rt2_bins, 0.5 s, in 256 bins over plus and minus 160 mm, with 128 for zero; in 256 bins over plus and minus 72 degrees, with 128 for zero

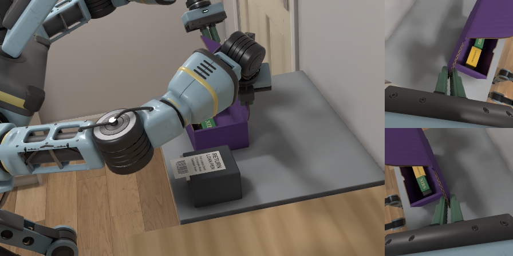R 679 -135 161, 12 56 -82, 99 -16 3, 8. L 665 166 163, 17 -54 -82, -97 -25 -3, 7. Base. Camera 423 -1382 854, 8 86 -51, 98 -16 -11

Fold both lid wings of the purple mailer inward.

0 124 127 129 128 128 128 243 125 128 127 128 128 128 245 128 128 128
